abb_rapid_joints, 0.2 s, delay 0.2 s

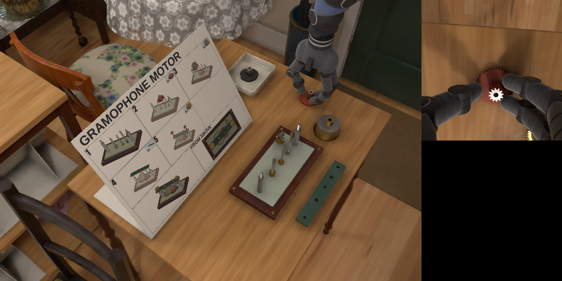R joints 125 43 -128 112 -70 18 -33, 716 -299 29, 0 -1 -100, -99 -12 0, 24, tips 0 -24 176, 15 23 178, -15 23 178. Torso joints 485. Base. Camera 361 431 882, 42 -40 -81, -73 -69 -4
MoveAbsJ [125.2,43.1,-128.4,111.9,-69.5,18.1,-33.2], vmax, fine, tool0;
g_MoveTo 24.2;
Set_thumb [0.0,-23.9,176.2];
Set_index [15.2,22.8,178.1];
Set_middle [-15.2,22.8,178.0];
Set_torso [485.2];
Set_base [0.0,0.0,0.0];

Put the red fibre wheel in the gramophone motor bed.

g_MoveTo 12.0;
Set_thumb [0.0,-17.6,176.1];
Set_index [15.2,15.1,178.1];
Set_middle [-15.2,15.1,178.0];
